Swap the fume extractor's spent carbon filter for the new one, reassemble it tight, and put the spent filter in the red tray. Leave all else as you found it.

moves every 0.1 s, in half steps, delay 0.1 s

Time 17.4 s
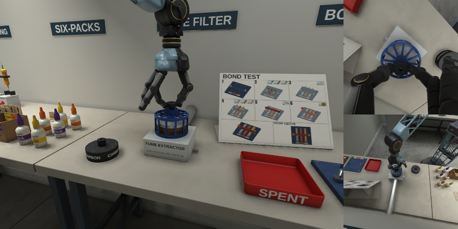C518 R500539403499600500407499463030t500473675i530608670m500525678r470595676e407426349

hold
hold
R502496496501504498500t500514495m500477491
R502496496501506498500t500506498m500490497
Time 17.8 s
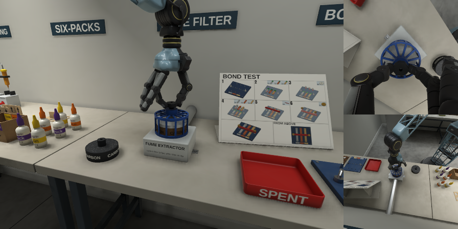C518 R500539403499600500410499456030t500473675i530608670m500525678r470595676e408427348

Rt500499500m500500501
Rm500501500
Rt500499500
R499500497500508500500t500499500m500500499
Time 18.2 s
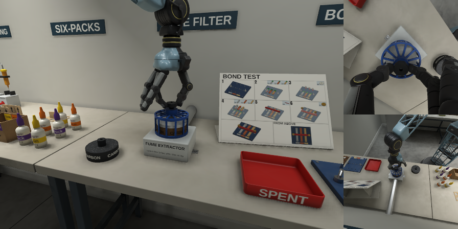C518 R500538403500600500410500457033t500472676i530608670m500528679r470595676e408426348

R498502499500538500500t500497500m500501499
R498502499499572502500t500494500i500504497m500504499r500507497
R497500501499590502500i500508495m500505500r500516491
R499500502500592500500i500506495m500503500r500517491
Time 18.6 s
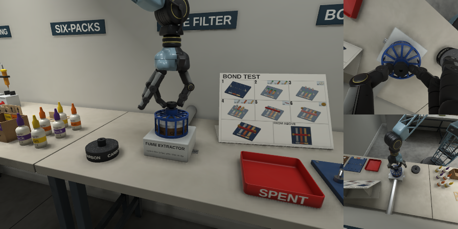C518 R500538402500600500402500483037t500469676i530608670m500529678r470596676e407425350

R500498500500590500500i500512491r500516490
R500498500500590500500i500511491r500514491
R500500500500592500500i500510492r500512491
R500500500500592500500r500509493
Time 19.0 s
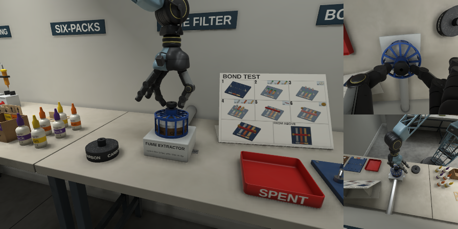C518 R500538402500600500412500547044t500465676i530619662m500532678r470616664e405424355

R500500500500592500500
R500500500500590500500
R498500499500590500500r500501499
R498500499500590500500
